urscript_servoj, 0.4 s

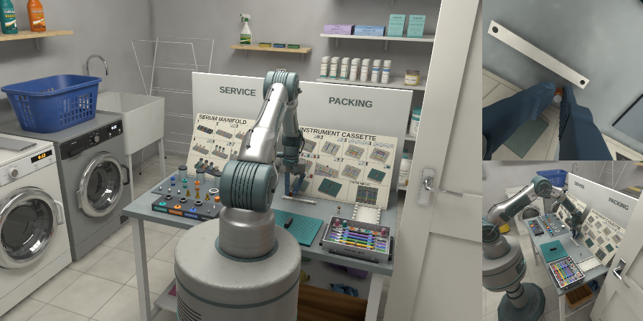R joints -33 57 81 0 41 -11, 571 354 17, 1 0 -100, -71 71 -1, 13. Torso joints 267. Base. Camera -596 -723 786, 59 71 -37, 77 -63 2
servoj([-0.5805, 1.0024, 1.4118, -0.0051, 0.7160, -0.1983])
rq_move(219)
set_torso([0.267])
set_base([0.000, 0.000, 0.0000])

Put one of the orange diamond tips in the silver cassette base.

servoj([-0.5686, 0.9376, 1.4478, -0.0046, 0.7451, -0.2456])
rq_move(224)
set_base([0.000, 0.000, -0.0002])
